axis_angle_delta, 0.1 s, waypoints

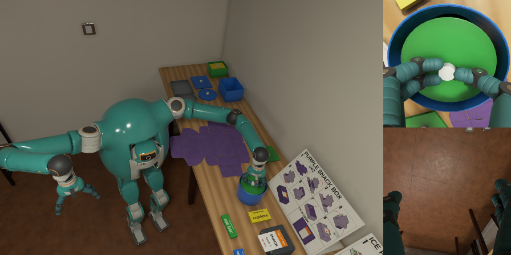R 300 -377 303, 0 0 -100, 0 100 0, 126, tips 0 -75 146, 12 74 147, -12 74 147. L 531 404 99, 5 3 -100, -74 -67 -6, 13, tips 0 17 129, 12 -13 131, -12 -14 131. Base. Camera 959 -352 1241, -57 44 -69, 56 83 5

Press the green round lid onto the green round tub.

right position: 0.0 0.0 -0.1
left position: 0.1 0.0 -0.3; gripper: 0.0; thumb: 0.0 0.0 0.1; index: 0.0 0.1 0.0; middle: 0.0 0.1 0.0
base: 0.0 0.0 0.0
